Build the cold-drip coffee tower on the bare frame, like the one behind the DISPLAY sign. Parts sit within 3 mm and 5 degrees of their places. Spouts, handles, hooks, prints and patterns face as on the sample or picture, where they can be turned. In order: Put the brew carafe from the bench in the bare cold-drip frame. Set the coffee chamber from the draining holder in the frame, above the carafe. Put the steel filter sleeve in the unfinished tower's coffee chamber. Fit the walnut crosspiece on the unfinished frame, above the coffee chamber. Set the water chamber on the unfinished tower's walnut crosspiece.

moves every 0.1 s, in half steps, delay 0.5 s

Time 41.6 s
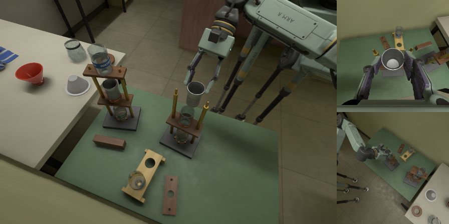C557 R523592335466574441413500550053e617564321

R500510500
hold
hold
hold
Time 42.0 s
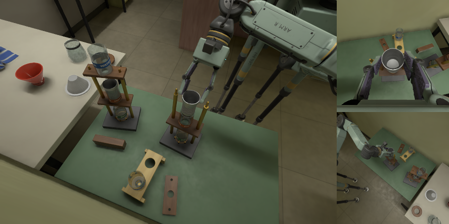C557 R520596330466573441414500550053e617566319

R500510500
R500522500
R500540500
R502550501
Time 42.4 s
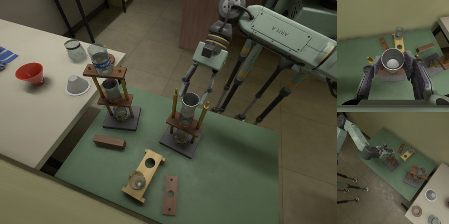C557 R521598330466573441414500550053e617567319

R501550503
R499540502
R499528502
R500520500
hold
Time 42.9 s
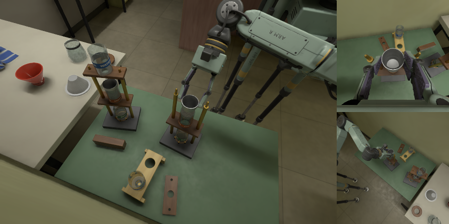C557 R521602330466573441414500550053e617568318

R500502500
hold
hold
R500500500500500500510
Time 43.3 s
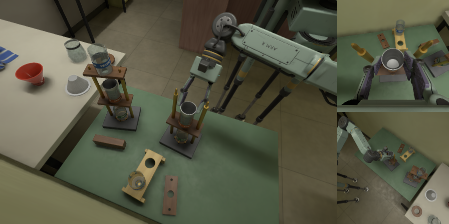C557 R521611331466573441414500550053e617572317

R500500500500500500505
hold
hold
hold
hold
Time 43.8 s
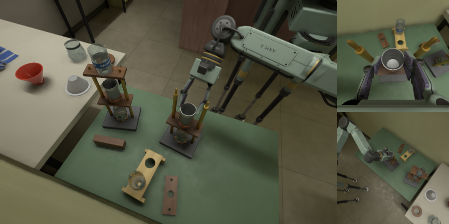C557 R521612331466573441414500550053e617572316

R504492506
R510482514
R516468527
R521454535500500500515e501482509
R522438534503498499500
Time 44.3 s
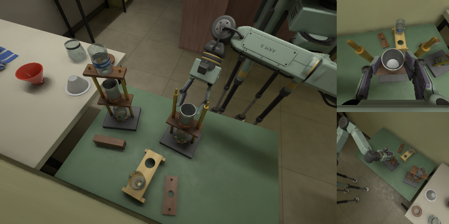C557 R521612331466573441414500550058e617572316

R521428523505494498500
R514420492510490497500
R506420460512488496500
R493440427515486495500
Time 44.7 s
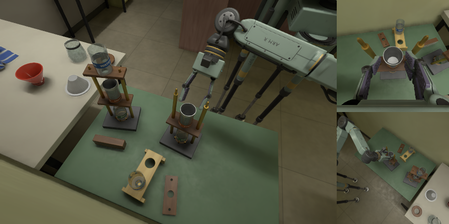C557 R523608335466573441414500550058e617570317

R483468408515486495500
R473500399514486497500
R470522397512486496500e481528489
R469542405510486495500e474536488
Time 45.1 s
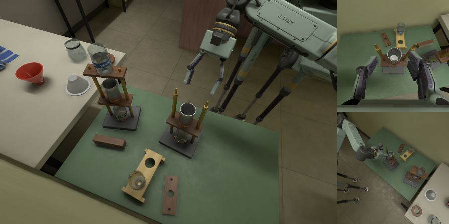C557 R527592336469577444411498546073e618565320

R469558416510488495500
R469572422510488497500
R471578428509490499500
R475586433509490499500
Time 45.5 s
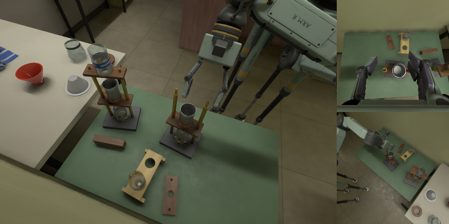C557 R523587317478584450407497537073e618564320

R477590440510490497500
R480594444510490497500
R481598448507492498500
R484600451507492498500
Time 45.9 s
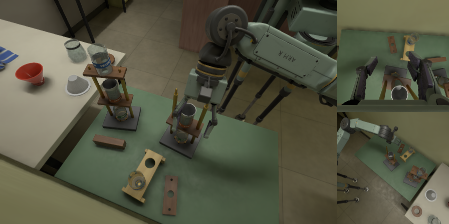C557 R517599300485588456404498528073e612572318

R484602458510490497500
R485604465510490497500
R486604469510490497500
R489594477509490499500
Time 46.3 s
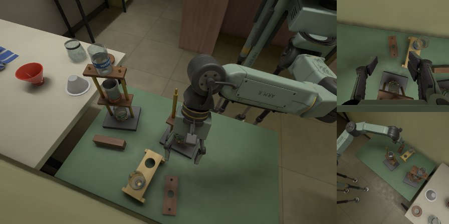C557 R512617287490592462402498520073e607582316

R491578484507492498500
R493556491505494498500
R495534496
R498516499
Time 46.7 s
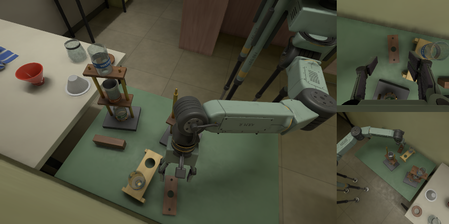C557 R509639278495595468401499514073e601592316

hold
hold
hold
R500510496
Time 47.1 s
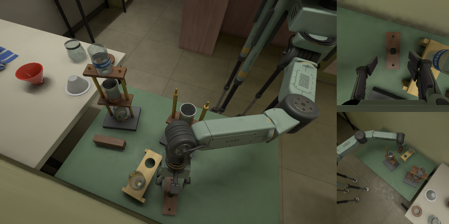C557 R507654275498596473400500508073e595601317

R501524492
R499544487
R498558482
R497558484
R499546487
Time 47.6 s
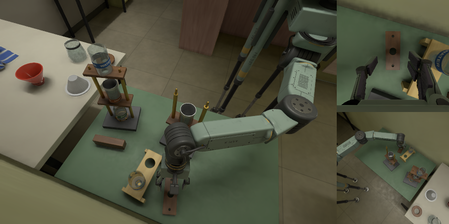C557 R507655275498596472400500508073e595602318

R499532491
R500524494
R500514496
hold
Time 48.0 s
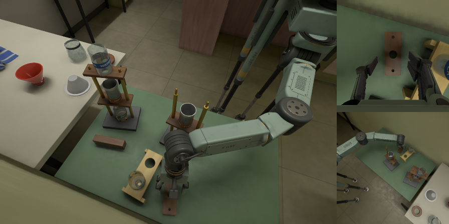C557 R507663273498596472400500508073e594606318

R500500500
R500500500500500500468
R500500500
hold
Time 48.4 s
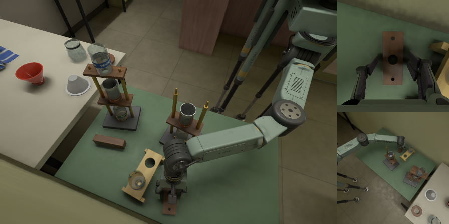C557 R507671270498596472400500508073e593610318

hold
hold
hold
hold
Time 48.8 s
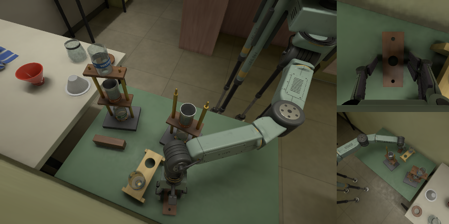C557 R507672270498596472400500508072e593610318

hold
hold
hold
R500490500
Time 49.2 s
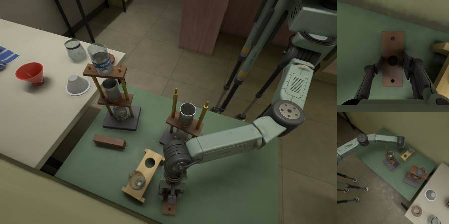C557 R507672270498596472400500508050e593610319

R500476500
R499456502500504500500
R500444504502512501500
R503438510502522501500
R503442516500532500500
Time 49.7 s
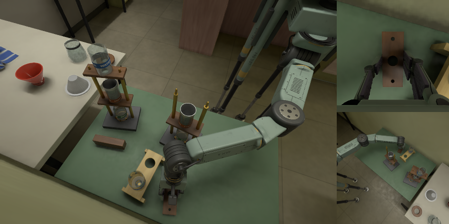C557 R507672270498596472400500508050e593610319

R503444520500536500500
R502448524500538500500
R503448527500536500500
R504450529500536500500e528486489
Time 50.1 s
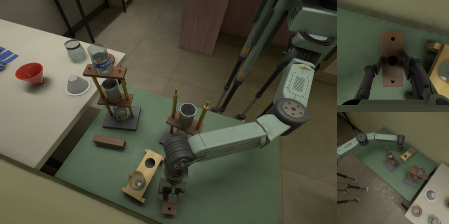C557 R507664271497596473401500512050e594606318

R503450531502538501500
R504450529502538501500
R503450531500536500500
R503450531500536500500
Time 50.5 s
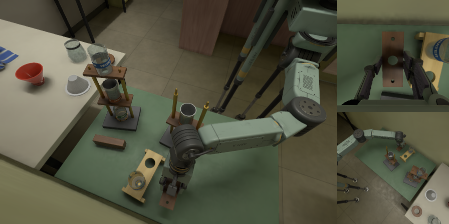C557 R508652275490596474407500536050e600601315

R503448533500538500500
R503450531501536498500
R505450532501536498500
R505450532500538500500
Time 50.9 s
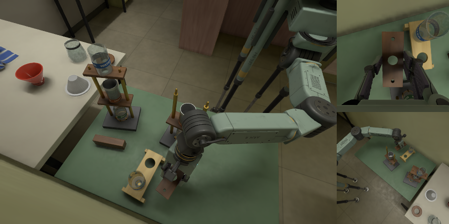C557 R508641281483596478420499560050e606597313

R505450532500538500500
R503450533502536501500
R503450533502536501500
R505448534500538500500
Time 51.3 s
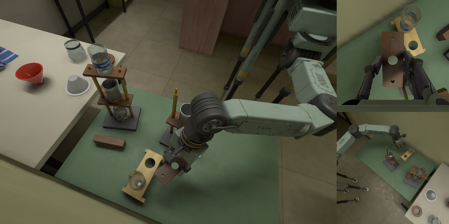C557 R509631288478596483439500579050e609593312

R505450532500538500500
R505450532500536500500
R505450532500536500500
R505450534500536500500
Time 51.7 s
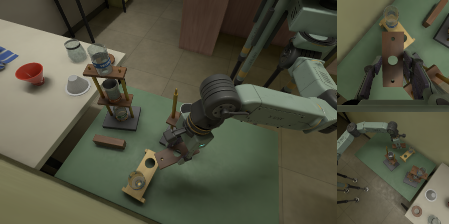C557 R510620295474596490462500593050e611589312

R505450534500538500500
R505450534500538500500
R507450534500538500500
R507452534500536500500
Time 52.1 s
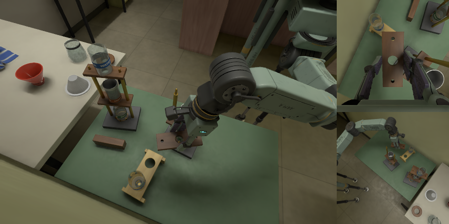C557 R511609301472596497489500599050e611585313

R507456532500534500500
R508460531500530500500
R506472524501522498500
R503482514500514500500
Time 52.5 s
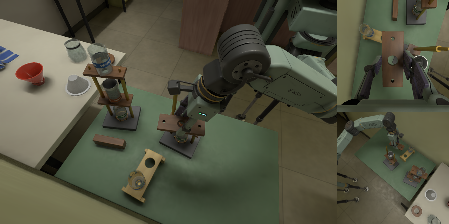C557 R512599308472596504516500599050e609581316

R502492507500506500500
hold
hold
hold
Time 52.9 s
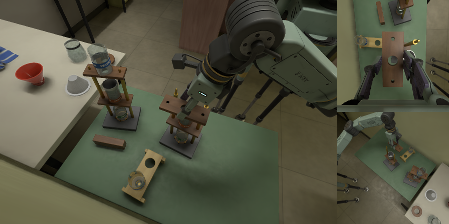C557 R514589315474596511540500592050e607577318

R504502506
R509502516
R515500529
R518500537
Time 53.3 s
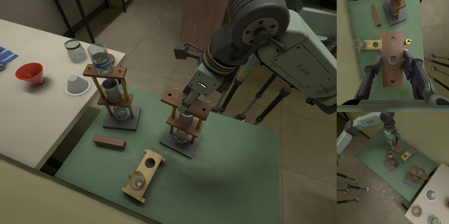C557 R514587318475596512546500589050e606576319

R520502537e512510490
R518504532
R511510521
R505514510
R501516503
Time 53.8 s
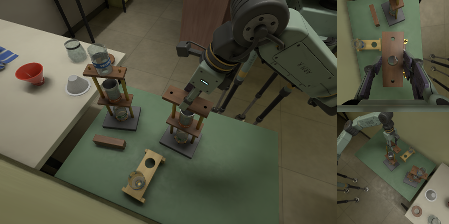C557 R516587321475596512545500589050e608576318

R500518500
R500522500
R500526500
R500522500
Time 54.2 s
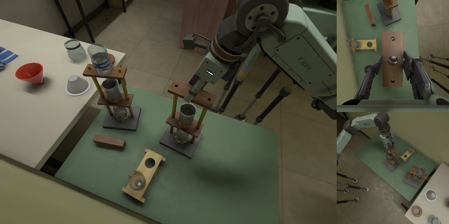C557 R519588327475596512545501589050e611578316

R500514500
R500508500
hold
hold
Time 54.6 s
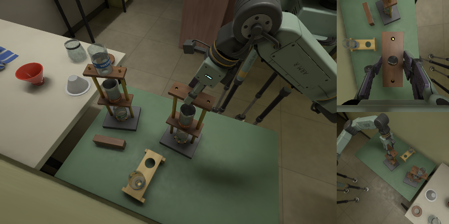C557 R519592328475596512546500589050e612580315

R500502500500500500515
hold
hold
hold
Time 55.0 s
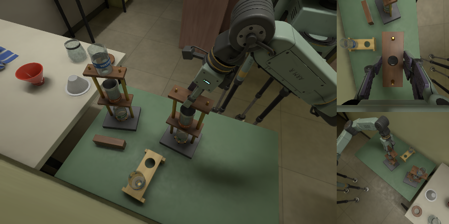C557 R519595328475596512545500589050e612582314

hold
hold
hold
hold
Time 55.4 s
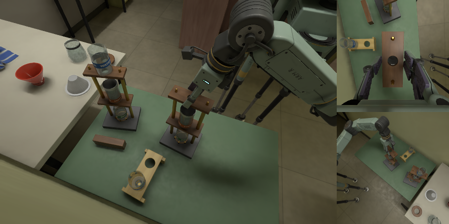C557 R519596328476596512546500589057e612582314

R508494495
R517488489e522482499
R532476482e537470499
R542468477502500501511e544474497
R542460462502496507500e545484493
R530462447502490511500
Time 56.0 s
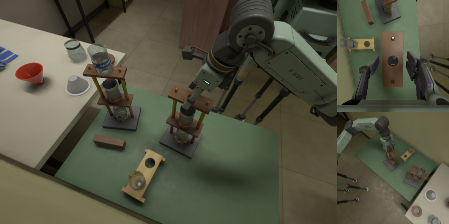C557 R519596328476596512546500589065e612582314

R500472430504482518500
R471488417504478523500
R452518416504476525500
R447544425504476525500
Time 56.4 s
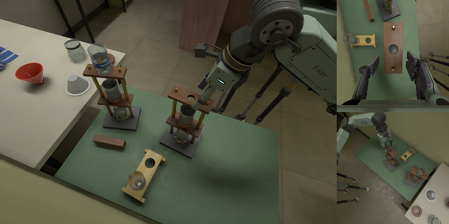C557 R527590324475596513545500589066e619578313

R450566439504476525500
R454578451504478525500
R455588460502478524500
R456590463502478522500
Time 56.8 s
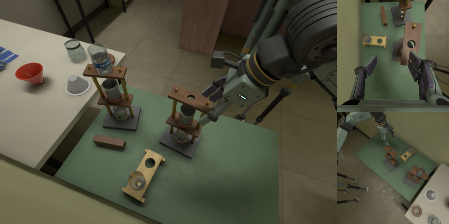C557 R525586308460591511533503594076e625578312

R458590463504478523500e515582488
R456592463504478525500
R456590464502480522500
R456588464502480522500
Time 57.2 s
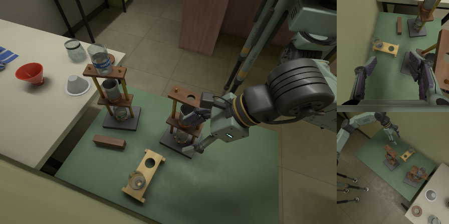C557 R515600296443582505516505599076e628590308

R460580470503480520500
R466566477504484518500
R473548486501488513500
R482530491501492509500
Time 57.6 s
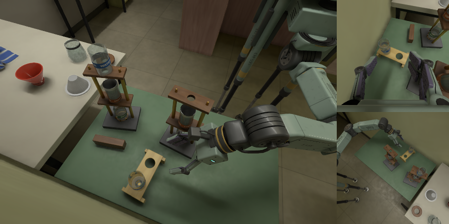C557 R506618288431572497500504600076e631606306

R491512497
hold
hold
hold
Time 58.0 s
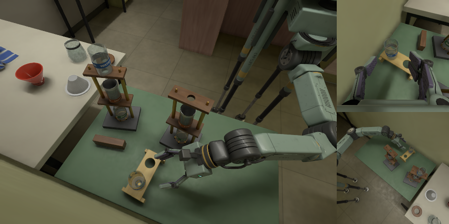C557 R498633281422562490487500599076e631619306

R492506499
R482514498
R467528496
R453536493
R445542493
R445542493
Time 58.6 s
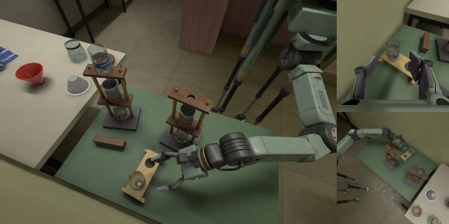C557 R497636281421560488484500599076e630622306

R455536494
R466526494
R476520495
R482514498
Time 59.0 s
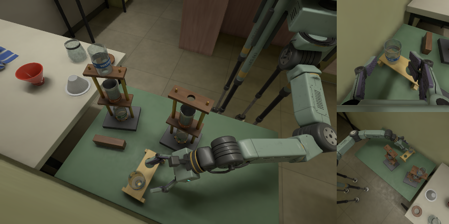C557 R490641280421560488485500599076e624623308

R490508498
hold
hold
R500500500500500500468
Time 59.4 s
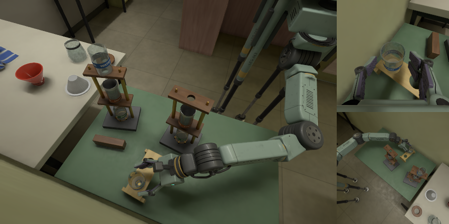C557 R481648278421560488485500599076e615625310

hold
hold
hold
hold
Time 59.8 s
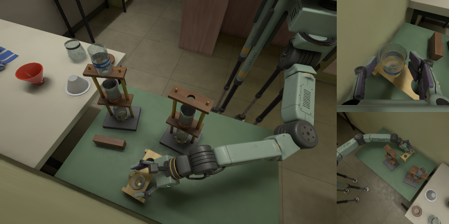C557 R478650278421560488485500599076e612626311

hold
hold
hold
hold
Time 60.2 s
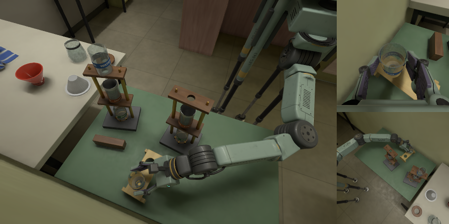C557 R478650278421560488485500599061e612626311

hold
R500488500
R500474500
R500452500
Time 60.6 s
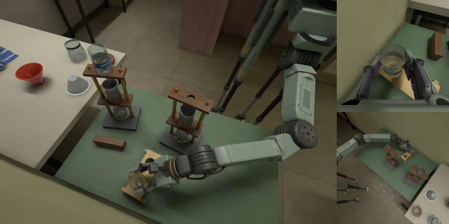C557 R478650278421560488485500599053e612626311

R500438500
R501430503
R506426507499502502500
R516420519499508502500
R528412529500512500500
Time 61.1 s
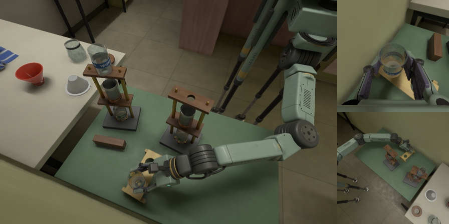C557 R478648278421560488485500599053e612624311

R538410542500514500500
R543412550500516500500
R548412554500516500500
R548414554500514500500e532472493
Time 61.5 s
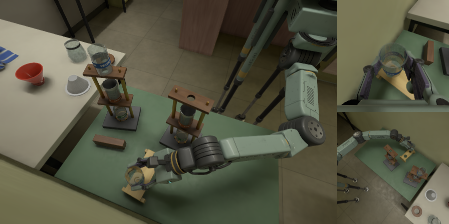C557 R478634278421560488485500599053e612617310

R551414557500514500500e530474494
R549416558501516498500
R549416557501516498500
R549414557500516500500
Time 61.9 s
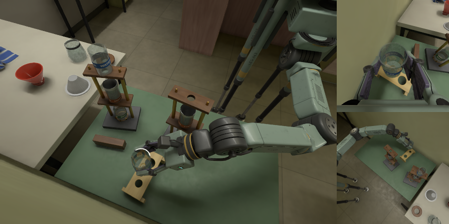C557 R486616286420560495494500600053e618610308

R551412557502514501500
R549416557502514501500
R552422562500516500500
R555430565500516500500
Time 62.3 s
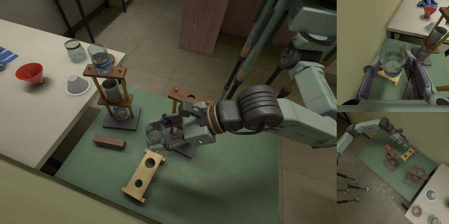C557 R496598298420560503504501600053e624603307

R554452567500516500500
R549476563503514499500
R538494546503510499500
R523502530500508500500
